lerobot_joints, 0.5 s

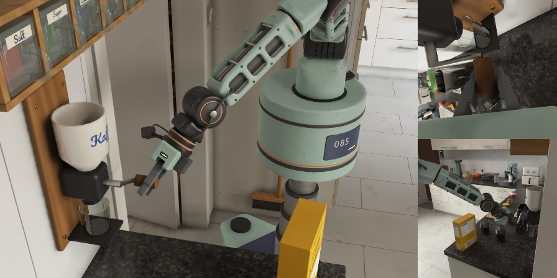R joints 43 52 -38 86 -135 -11 -136, 276 -732 1147, 1 -69 -73, -58 59 -56, 26. Torso joints 315. Camera 1055 -1034 1786, -73 44 -52, 52 85 -1
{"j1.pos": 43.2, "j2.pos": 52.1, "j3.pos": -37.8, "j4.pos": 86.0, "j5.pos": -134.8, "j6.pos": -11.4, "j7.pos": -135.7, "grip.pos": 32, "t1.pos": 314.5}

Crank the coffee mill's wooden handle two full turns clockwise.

{"j1.pos": 44.0, "j2.pos": 64.8, "j3.pos": -41.0, "j4.pos": 69.7, "j5.pos": -132.6, "j6.pos": -15.7, "j7.pos": -128.1, "grip.pos": 19, "t1.pos": 314.7}
